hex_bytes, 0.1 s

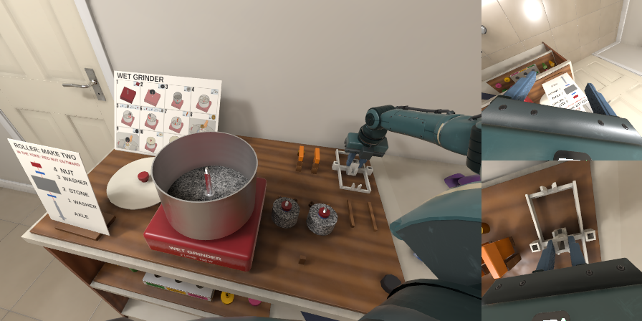R 393 528 586, 5 98 20, 97 0 -23, 26. L -477 215 97, -29 90 33, -65 -44 62, 96. Base. Camera 1431, 0 66 75, 100 0 0

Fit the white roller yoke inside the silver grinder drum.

8148017A2800800800FFF800800800800800800218800800800
